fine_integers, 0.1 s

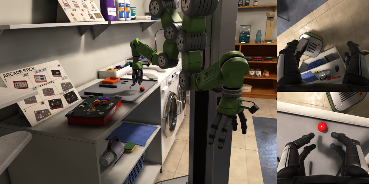R 175 -442 75, 1 0 -100, 45 89 0, 44, tips 18 -30 146, 18 30 147, -18 29 147, -18 -29 147. L 84 440 75, 0 0 -100, 92 39 0, 126, tips 18 74 147, 18 -74 147, -18 -74 147, -18 74 147. Base. Camera 568 1067 477, -24 -93 -29, -96 27 -5
17510,-44199,7530,7214,30461,-23,4367,1835,-2987,14646,1842,2980,14673,-1842,2942,14688,-1842,-2947,14662,8434,43966,7513,17410,26141,-1,12610,1842,7400,14658,1842,-7405,14655,-1842,-7405,14655,-1842,7408,14654,0,0,0

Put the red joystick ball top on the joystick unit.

16595,-43883,7325,7403,30538,-37,4461,1835,-3031,14670,1842,3013,14679,-1842,2974,14694,-1842,-2978,14668,8469,43921,7523,17411,26143,-14,12610,1842,7401,14657,1842,-7409,14653,-1842,-7409,14653,-1842,7409,14653,4,0,-1
